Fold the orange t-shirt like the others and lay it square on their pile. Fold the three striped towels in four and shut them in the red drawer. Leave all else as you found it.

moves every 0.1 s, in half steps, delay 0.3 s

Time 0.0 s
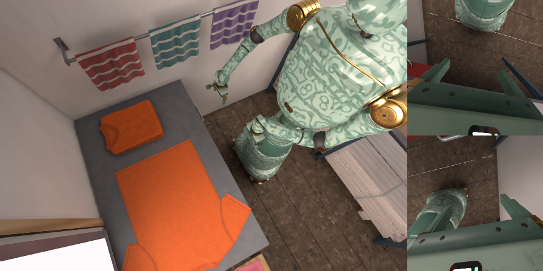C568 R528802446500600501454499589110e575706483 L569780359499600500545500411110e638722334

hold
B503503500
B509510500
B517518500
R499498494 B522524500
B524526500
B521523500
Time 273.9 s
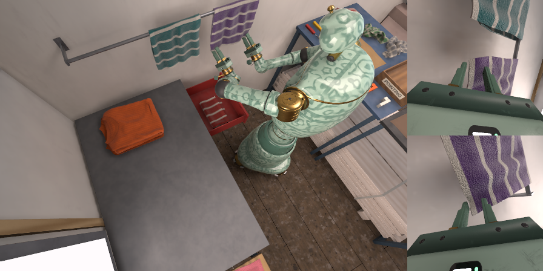C568 R564730510444443560539418458030e665753492 L516730482444443560540418459029e526713400

L500498500500500500492
R500498500500500500494
L501498499500500500494
R501498499500500500497
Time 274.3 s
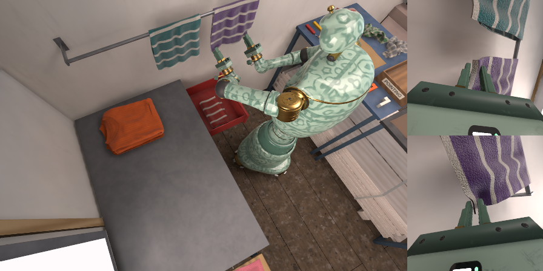C568 R564731510444442559540419458014e664753492 L516730482444443560540418459015e526713400

L500500500500500500495
L500500500
L501500499500500500495
R500500500500500500497 L501498499
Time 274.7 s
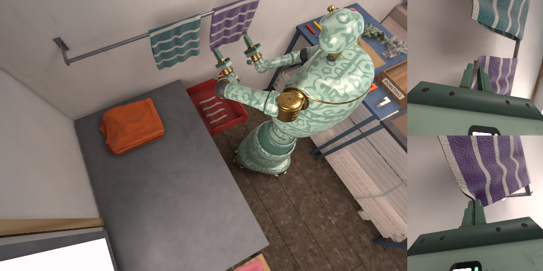C568 R564730510444442559539418458003e664753492 L516730482444443560539418459012e526713400

hold
hold
R501498499
hold
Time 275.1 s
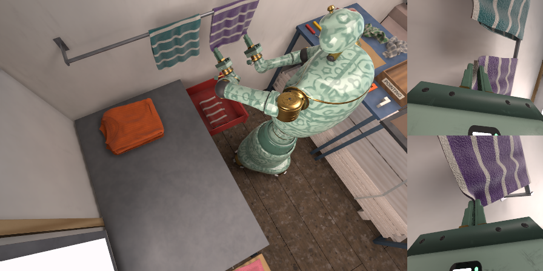C568 R564731510444442559539418458003e664753492 L516730482444443560539418459012e526713400

hold
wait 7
L500500500500500500532
hold
hold
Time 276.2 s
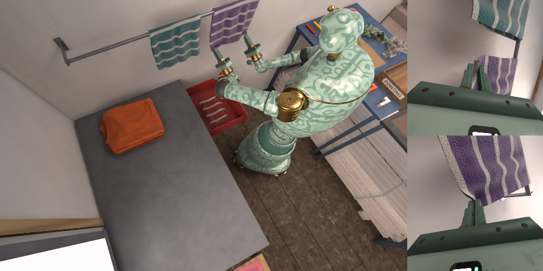C568 R564730510444442559539418458003e664753492 L516730482444443560539418459012e526713400

L501498499
Le501498504
hold
hold
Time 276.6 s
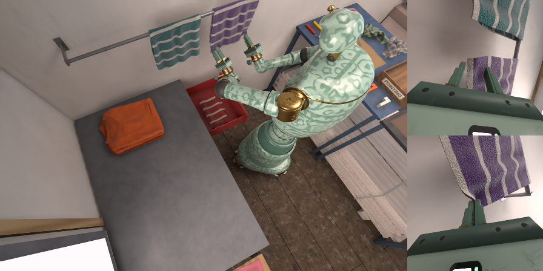C568 R564730510444442559539418458003e664753492 L516730483444443560539418459044e526713400

L500500500501500501500
L500498503506500503500
L500498503507502504500
L499496504507502507500
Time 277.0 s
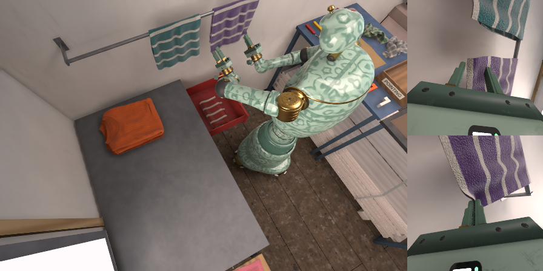C568 R564730510444442559539418458003e664753492 L516730483444443560540418458044e526713401

L499496504508504509500
L500498506508504509500
L500500506508502506500
L500498503
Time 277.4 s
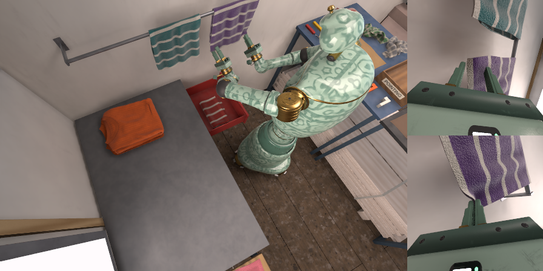C568 R564730510444442559539418458003e664753492 L516729484448437557543423453044e528715402

L500498500501500501500
hold
hold
hold
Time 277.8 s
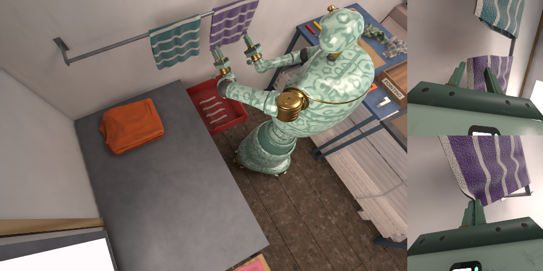C568 R564730510444442559539418458003e664753492 L516729485450433555544426450044e530717403

hold
L499506501499504499500
L496514504499506499500
L494510506496506499500
L493504507
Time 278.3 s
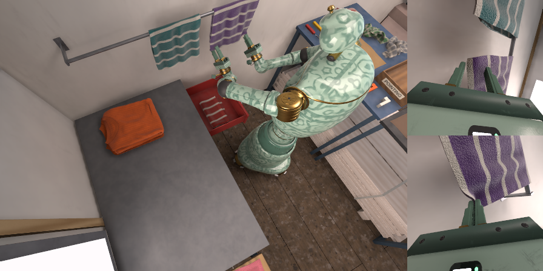C568 R564730510444442559539418458003e664753492 L516729485451433555544426450044e530717403

L493496507497502497500
L494492508
L497492506
hold
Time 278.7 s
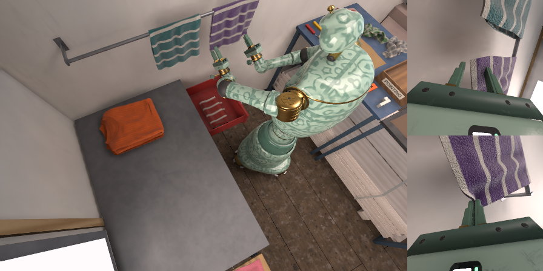C568 R564730510444442559539418458003e664753492 L514731486452435559542424450044e530716403

hold
hold
hold
hold
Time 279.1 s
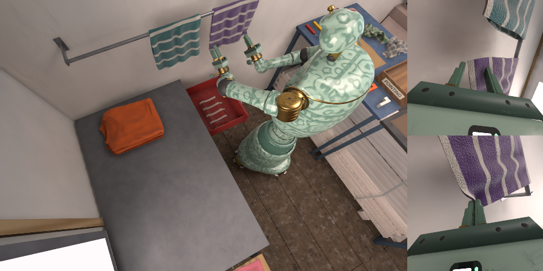C568 R564730510444442559539418458003e664753492 L513730487451436559541424450044e530715404

hold
hold
hold
hold
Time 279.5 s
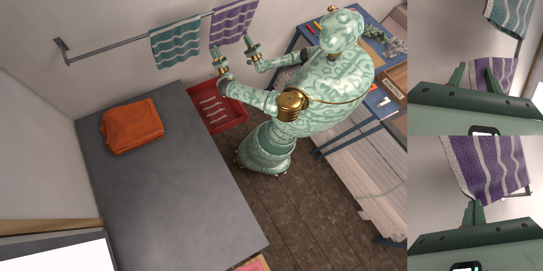C568 R564730510444442559539418458003e664753492 L513730487451436559541424450044e530715404

L500500500500500500492
hold
L501498499500500500492
L501498499
L501498499500500500492
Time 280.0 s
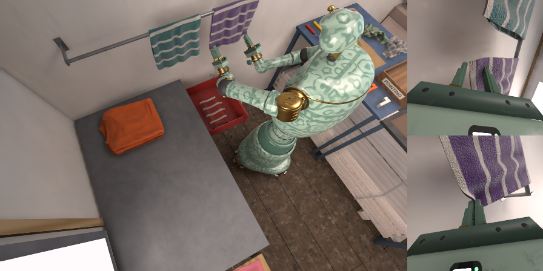C568 R564730510444442559539418458003e664753492 L513730487451436559541423450036e530716404

hold
L500500500500500500492
hold
L501500499500500500495
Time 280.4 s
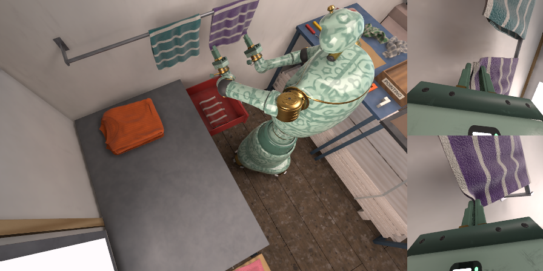C568 R564730510444442559539418458003e664753492 L514730487451436559541423450020e530715404

L501498499
L500498500500500500497
L500498500
hold
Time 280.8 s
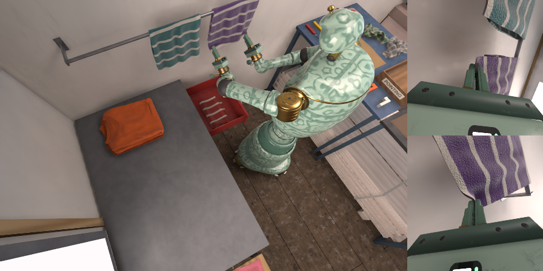C568 R564730510444442559539418458003e664753492 L513730487451436559541423450005e530715404

hold
hold
hold
hold
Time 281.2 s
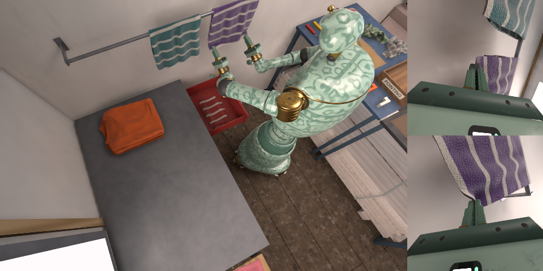C568 R564730510444442559539418458003e664753492 L513730487451436559541423450003e530715404

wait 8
R504476493497500497500 L504476490493500496500
R509452486493500493500 L507452482489498491500
R512440480492500491500e510490516 L509438478487496490500
R510440482493500493500 L509438480487496490500
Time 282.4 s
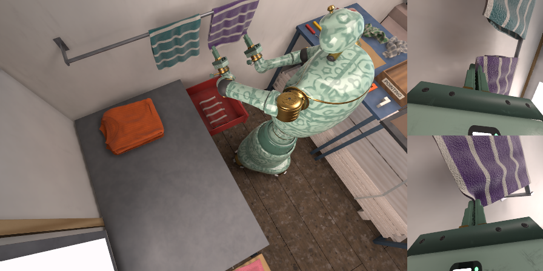C568 R564729510444443560539418459003e665753492 L514729487450438561540422452003e528713403

R507440485493498493500 L507440485487496490500
R507440487493498493500 L504442487489498488500
R506440489490498490500 L504440487488498487500
R504440490487498490500 L506440489486498488500e486438477
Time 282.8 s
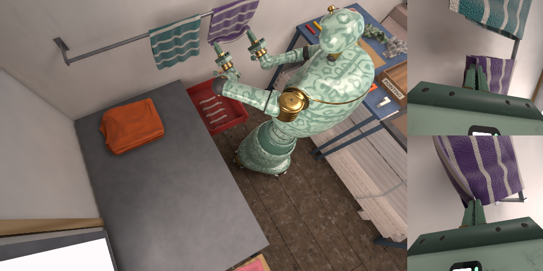C568 R566716506440451563534413464003e666751495 L515716482444448565534414461003e521700396

R504440493488496487500e480488511 L506438492486498488500e490436479
R504440493488496487500e476484512 L503438494488498487500e493438479
R504438493488496487500 L502438493488498487500e496438476
R504440493488496487500 L503438492488498487500e499438476
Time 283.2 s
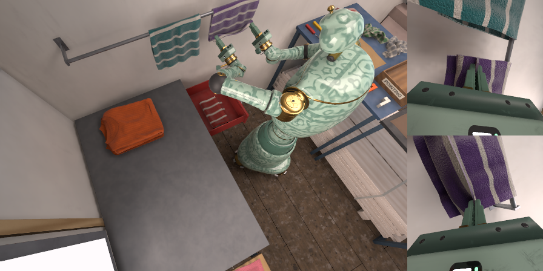C568 R567703504435461565527408472003e664749497 L517703480439460569527408470003e517687391

R503442494488496487500 L503440492485498487500e502440476
R503440494488496487500 L503440494485498487500
R503440492488498487500 L504442493486500488500
R504444490487500490500 L504442493486504488500e509440466
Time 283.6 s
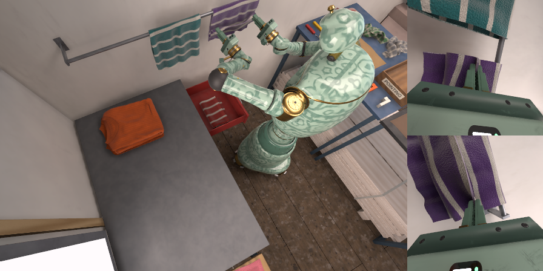C568 R567690503430474567518403481003e656746498 L517690479435473571518404480003e517674386

R504446487487502490500 L503442492486510488500e511436454
R504444487488504487500 L502444490486516488500e512438441
R502444484488504487500 L500446489485518490500e513446432
R502446482488506487500 L499446487485520490500e514454428
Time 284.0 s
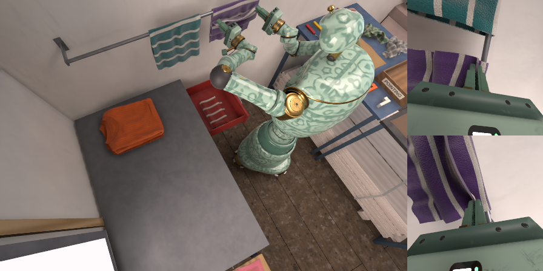C568 R568678501428486568510401491003e640743493 L518678477435487575509401490003e518661378

R500446480488506487500 L499446487485520490500e517460431
R500446480486506488500 L496446487485520490500
R500448480487506490500 L495448486485520490500
R500450477489506488500e436430442 L493450484485520490500
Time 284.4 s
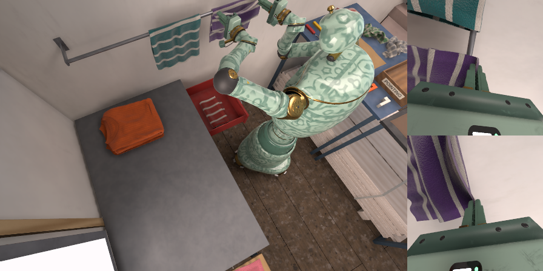C568 R568667497429500571500400500003e619734481 L518666475446500584502400501003e521651363

R499450476488506487500e447420462 L495452483485518490500e518480452
R499454476489506488500e463418491 L496454484486518491500e511490462
R500470486493504493500e483446505 L499468490492512494500e506496477
R501488496 L500488497
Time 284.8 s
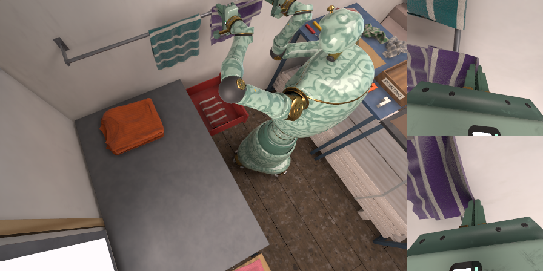C568 R568656493433513573491401510003e605719469 L516656471459513590495401512003e525645351

hold
hold
hold
hold
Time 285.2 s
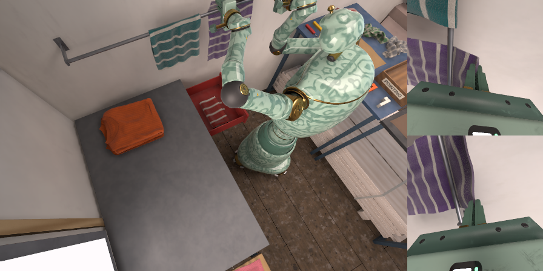C568 R567652491435517574488402513003e602712469 L516652470464517592493401516003e526645348

L501500499
hold
L501500499
hold
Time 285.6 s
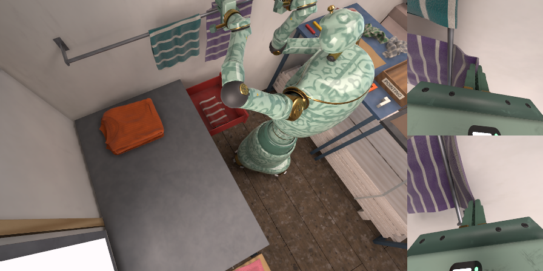C568 R568652491435517574489402513003e602712469 L516652470464517592493401516003e526645348

hold
hold
hold
hold
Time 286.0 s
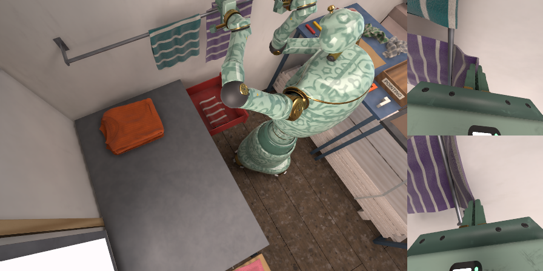C568 R568652491435517574489402513003e602712469 L516652470464517592493401516003e526645348

hold
hold
hold
hold
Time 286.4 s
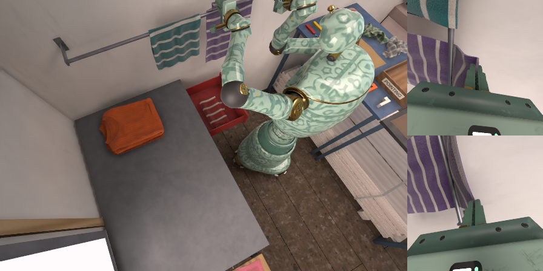C568 R568652491435517574489402513003e602712469 L516652470464517592493401516003e526645348

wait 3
B498501500
B493503500
B485506501
B477509501
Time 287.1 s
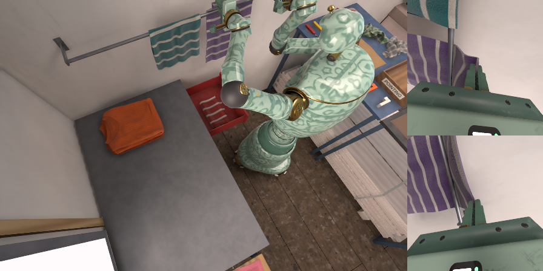C568 R568652491435517574489402513003e602712469 L516652470464517592493402516003e526645348

B470512501
B465514502
B459516502
B454518502
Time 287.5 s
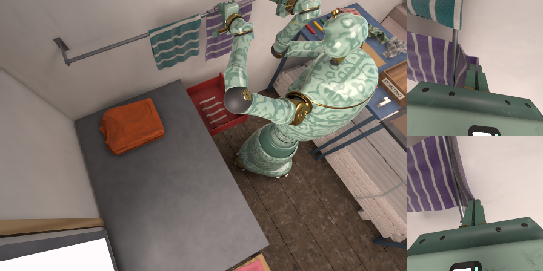C568 R571652482434517573488402513003e606712460 L519652461464517592493401516003e530645339

B451519502
B448520503
B447521503
B446521503
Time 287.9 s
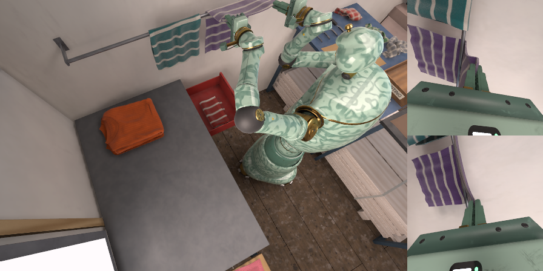C568 R579652462434517573488402513003e614712441 L528652441463517591493402516003e539645319

B446521503
B448520503
R501500501 B451520502
B456518502
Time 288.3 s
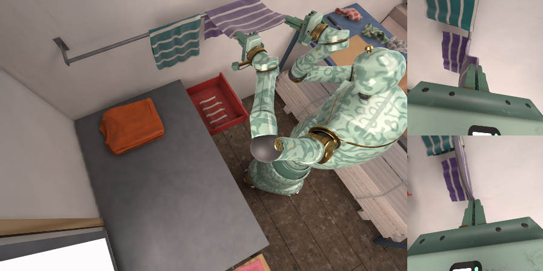C568 R589652439433517572488401513003e624712418 L537652417462517591493401516003e550645296

B460516502
B465513502
B471511501
B479509501
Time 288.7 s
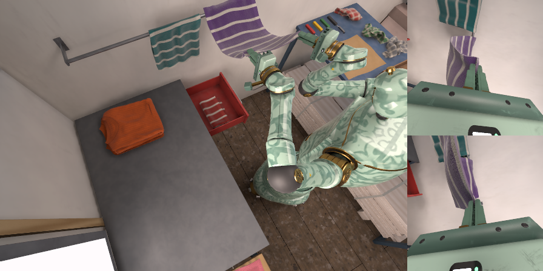C568 R597652419433517572488401513003e633712399 L546652397462517591493401516003e559645276

B486506501
hold
hold
hold
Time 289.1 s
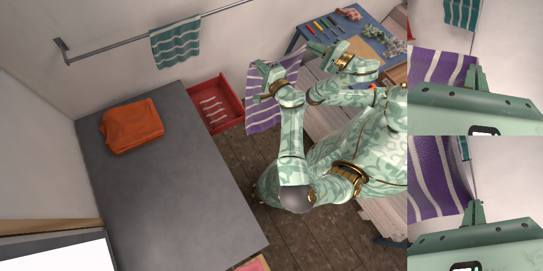C568 R602652409433517572488401513003e637712389 L550652387461517591493401516003e564645266

hold
hold
hold
hold
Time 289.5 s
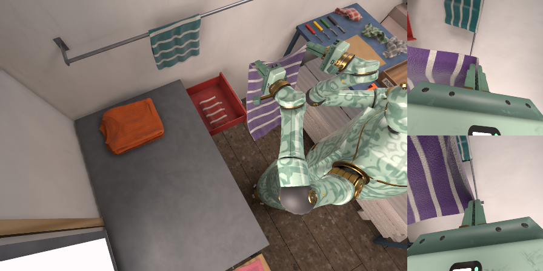C568 R601652410433517572488402513003e637712389 L550652388461517591493402516003e564645266

hold
hold
hold
hold
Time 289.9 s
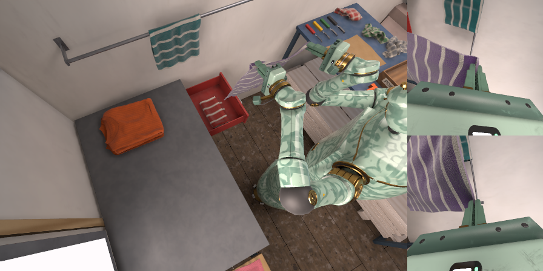C568 R602652409433517572488402513003e637712389 L550652387461517591493402516003e564645266

hold
hold
hold
hold
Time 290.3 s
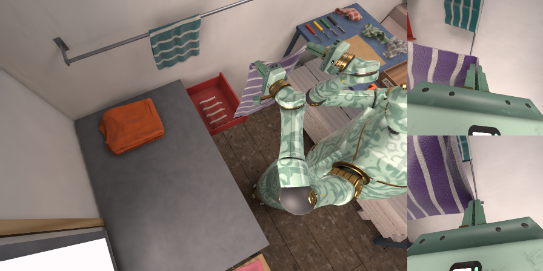C568 R602652409433517572488402513003e637712389 L550652387461517591493401516003e564645266

hold
hold
hold
hold
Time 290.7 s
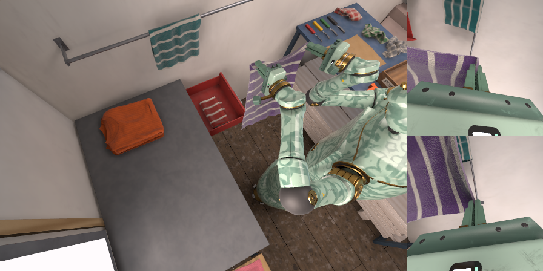C568 R602652409433517572488402513003e637712389 L550652387461517591493401516003e564645266

hold
hold
hold
hold
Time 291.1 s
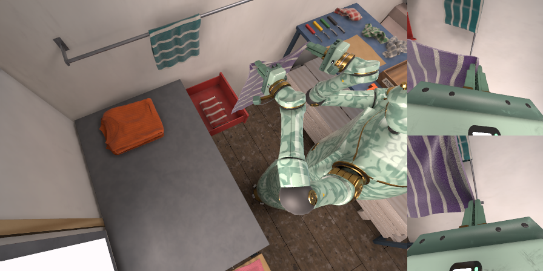C568 R602652409433517572488402513003e637712389 L550652387461517591493401516003e564645266

hold
hold
hold
hold
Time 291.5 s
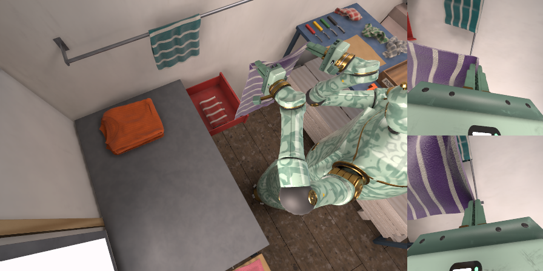C568 R602652409433517572488402513003e637712389 L550652387461517591493401516003e564645266

hold
hold
hold
hold
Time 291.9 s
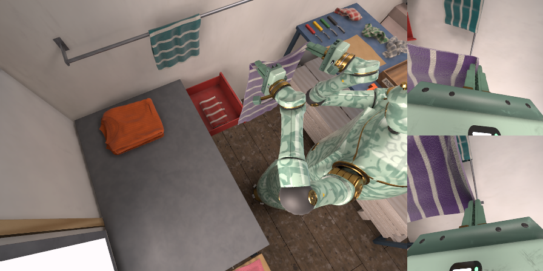C568 R602652409433517572488402513003e637712389 L550652387461517591493401516003e564645266

hold
hold
hold
hold
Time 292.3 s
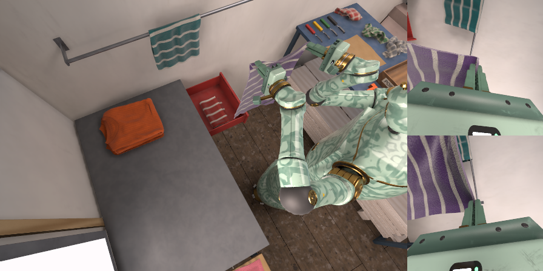C568 R602652409433517572488402513003e637712389 L550652387461517591493401516003e564645266

hold
hold
hold
hold
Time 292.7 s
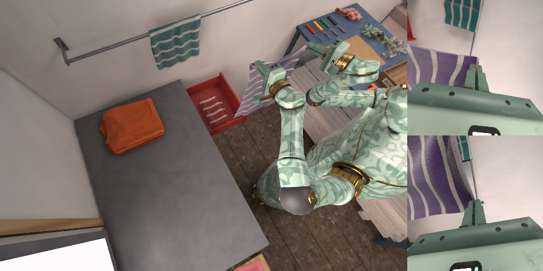C568 R602652409433517572488402513003e637712389 L550652387461517591493401516003e564645266

hold
hold
hold
hold
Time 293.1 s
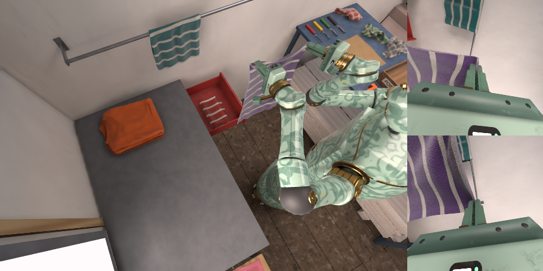C568 R602652409433517572488402513003e637712389 L550652387461517591493401516003e564645266

hold
hold
hold
hold
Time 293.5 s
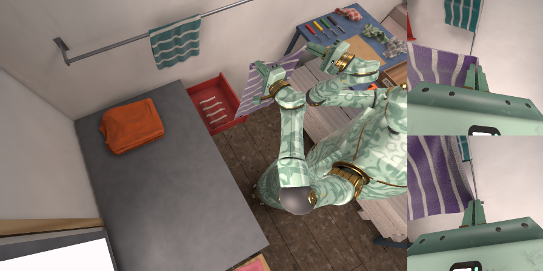C568 R602652409433517572488402513003e637712389 L550652387461517591493401516003e564645266

hold
hold
hold
hold
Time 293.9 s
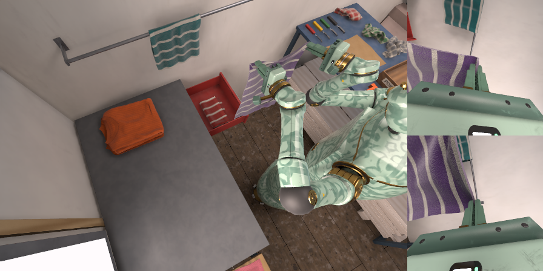C568 R602652409433517572488402513003e637712389 L550652387461517591493401516003e564645266

hold
hold
hold
hold
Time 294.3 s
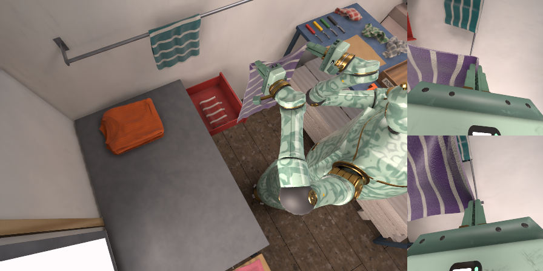C568 R602652409433517572488402513003e637712389 L550652387461517591493401516003e564645266

hold
hold
hold
hold
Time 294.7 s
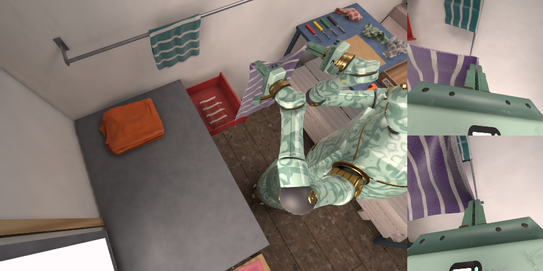C568 R602652409433517572488402513003e637712389 L550652387461517591493401516003e564645266

hold
hold
hold
hold
